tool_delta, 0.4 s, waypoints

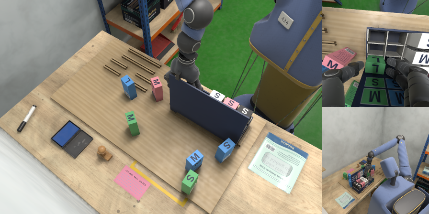R 41 884 589, -7 99 -9, 81 1 -59, 60, tips 0 -42 177, 15 40 178, -15 41 178. Base. Camera 1916, -4 86 51, 100 5 0

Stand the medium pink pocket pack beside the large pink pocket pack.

R503482471495502457506t500497500i500503500m500503500 B500500500
